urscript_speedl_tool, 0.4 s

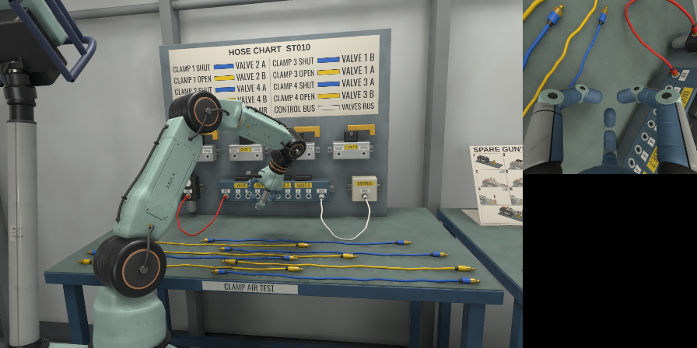R -28 339 1200, -45 83 32, 8 -32 94, 24, tips 0 -20 133, 17 10 133, -18 10 132. Base. Camera 463, -1 19 98, 100 4 0

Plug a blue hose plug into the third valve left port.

speedl(in_tool([0.116, -0.043, 0.080, 0.39, 0.16, -0.57]), a=5)
rq_move(212)
set_thumb([0.000, 0.000, 0.000])
set_index([0.000, 0.000, 0.000])
set_middle([0.000, 0.000, 0.000])
set_base([0.000, 0.000, 0.000])
